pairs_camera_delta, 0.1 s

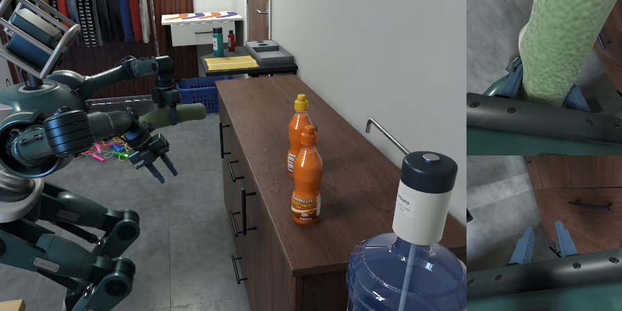R -196 59 1218, 49 75 45, 86 -50 -11, 34. L -246 -134 1545, 3 90 45, 74 28 -61, 56. Base. Camera 1374, -4 -90 -44

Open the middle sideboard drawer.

R: position x=+1 y=+19 z=+9 | L: position x=+1 y=+18 z=+9 rotation rx=+0.1 ry=+0.2 rz=+0.1 grip=-6 | base forward=+0 left=+0 turn_left=+0.0
